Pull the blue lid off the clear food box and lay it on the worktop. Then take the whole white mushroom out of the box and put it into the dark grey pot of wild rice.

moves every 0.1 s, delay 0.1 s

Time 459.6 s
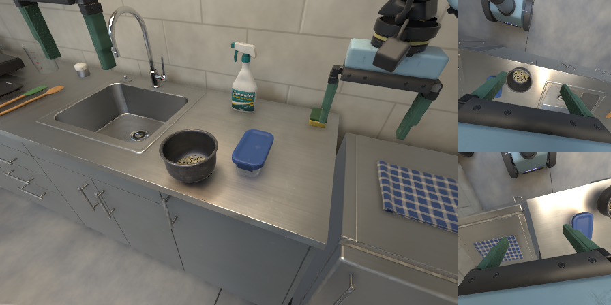C541 R560558331499600500408499539110e602515270 L444535343500600500408500539110e393492290

hold
R495506502503499499500 L499505502503500497500
R488515504506499498500 L497512504507500492500
R480524506510498497500 L495520507511499487500
R473531509514497495500 L496525510514499483500
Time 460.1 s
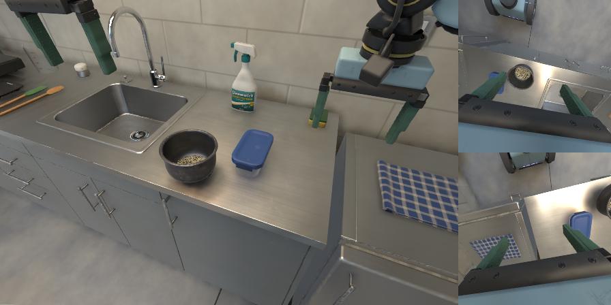C541 R557562332501600506408499538110e602516271 L444539345508599507408504539110e389496289

R472533509515497495500 L500525511515500482500
R475529508514498496500 L504521510513500484500
R478526508512498497500 L507518509512500485500
R476528508513497497500 L509519510512500485500e506594511
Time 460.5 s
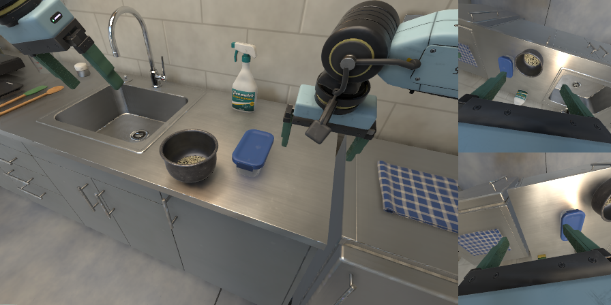C541 R545576336508596527406498535110e599521273 L444548349532591527411519541110e377526288

R470535510516497495500 L513524514514499483500
R468537511518497495500 L516528516512498487500
R472533510516497495500 L521529516505499497500
R476529509515497496500 L526530515499500505500e502487511
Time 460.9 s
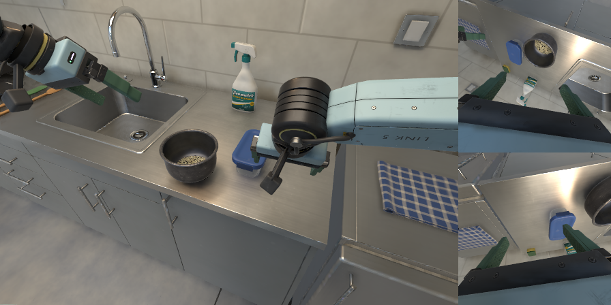C541 R533591341513586549405497530110e592526279 L451559355549576543416530545110e382562290

R478529510515498496500 L528529515497499507500e511492522
R479529510516498495500 L529526516497499506500e522506529
R480528511516497495500 L532523516497500506500e531515533
R482528512515497496500 L538524516497500507500e542521536
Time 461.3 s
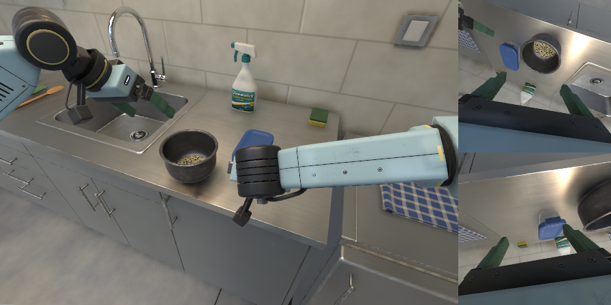C541 R524603345518572567404499527110e580535284 L463571362541582540413523543110e386561299

R486531514513497496500 L547525518497499507500e551522537
R492528515511498496500 L551526520497499507500
R497522513509499497500 L551527521497499508500
R500513508505499499500 L551527521497500508500
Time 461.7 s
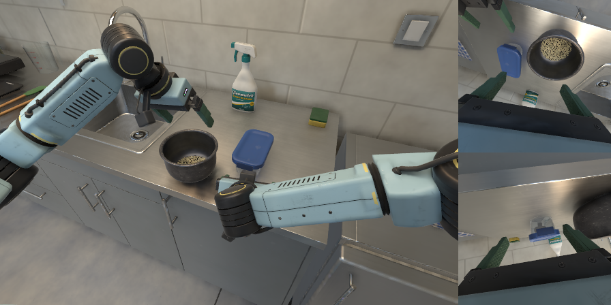C541 R518616351519557580403500523110e570546285 L483582370532588536410516541110e407570314

L551526520497500508500
R501500501 L551526520497499507500
L550526521497499507500
L545524519497499507500
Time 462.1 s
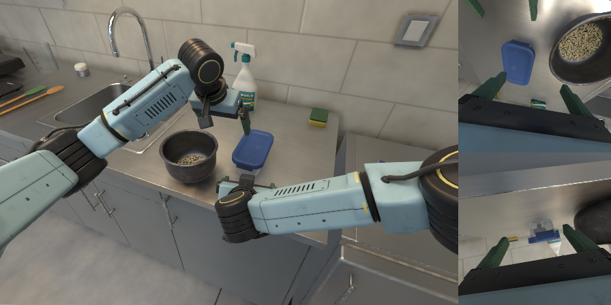C541 R518618353519555582403500522110e568549285 L503591378522592532409508540110e433572324

L539521516498499506500
L530517513499500504500
L521513510499500503500
L512508506
